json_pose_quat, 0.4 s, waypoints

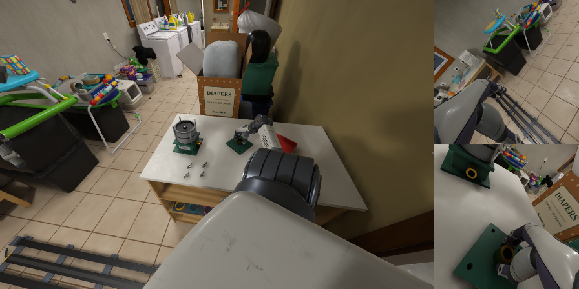R 308 -696 27, 0 0 -100, 97 -25 1, 25, tips 15 25 125, 24 67 126, 6 64 125, -10 43 56, -22 42 51. L 625 -5 405, 0 0 -100, -100 0 0, 96, tips 15 12 123, 21 -106 124, 4 -106 125, -13 -107 122, -28 -104 102. Base. Head -58 46. Camera 92 -69 661, 37 -60 -72, -85 -52 0
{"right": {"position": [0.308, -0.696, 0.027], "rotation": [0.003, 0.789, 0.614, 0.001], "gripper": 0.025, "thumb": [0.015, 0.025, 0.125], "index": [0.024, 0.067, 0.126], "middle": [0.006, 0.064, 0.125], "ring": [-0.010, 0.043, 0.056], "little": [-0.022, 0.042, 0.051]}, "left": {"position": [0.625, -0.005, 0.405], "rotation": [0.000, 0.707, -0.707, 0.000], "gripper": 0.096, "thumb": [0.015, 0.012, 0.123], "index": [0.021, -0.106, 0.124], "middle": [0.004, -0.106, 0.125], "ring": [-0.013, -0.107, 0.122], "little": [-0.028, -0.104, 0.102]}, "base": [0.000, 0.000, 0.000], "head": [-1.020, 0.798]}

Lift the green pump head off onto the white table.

{"right": {"rotation": [0.002, 0.789, 0.615, 0.001], "gripper": 0.064, "thumb": [0.016, 0.003, 0.124], "index": [0.024, 0.090, 0.125], "middle": [0.006, 0.088, 0.125], "ring": [-0.010, 0.042, 0.059], "little": [-0.022, 0.041, 0.054]}}
